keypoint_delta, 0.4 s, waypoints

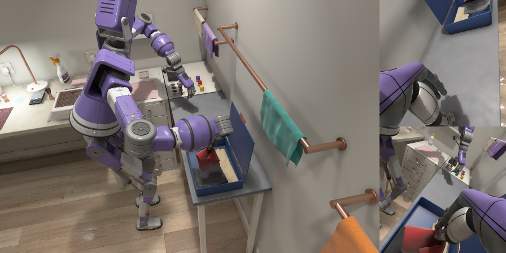R 32 823 822, -5 100 0, -17 -1 99, 0, tips 15 38 125, 22 51 126, 3 52 126, -12 47 122. L -85 920 1357, -11 99 8, -78 -13 61, 36, tips 15 -21 125, 21 -72 125, 4 -72 125, -12 -73 122. Base. Camera 1757, -4 65 76, 100 6 0

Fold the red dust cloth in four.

R509499441501498489501500489t500514496i498493498m500496498r500501500 L500500499499501499500500500t500500500i500500500 B500500500
